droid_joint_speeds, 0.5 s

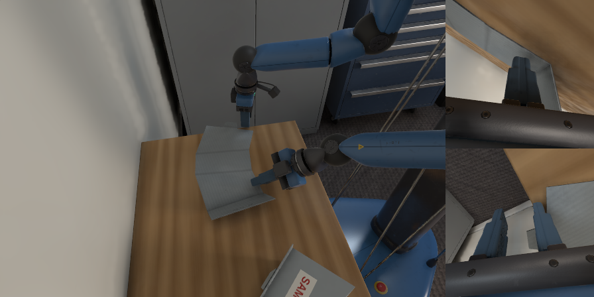R joints 32 -1 85 -1 -83 4, 368 -399 19, 0 -2 -100, 58 82 -2, 36. L joints -52 8 57 -53 -23 95, 462 -156 26, 71 -39 -59, 16 90 -40, 0. Torso joints 832. Base. Camera 691 238 673, -23 -63 -74, -91 42 -8

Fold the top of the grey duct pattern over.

[-0.07, -0.06, 0.05, -0.02, 0.11, 0.07, 0.62, 0.01, 0.03, -0.09, -0.12, 0.04, 0.13, 1.00, 0.000, 0.000, 0.000, 0.000]
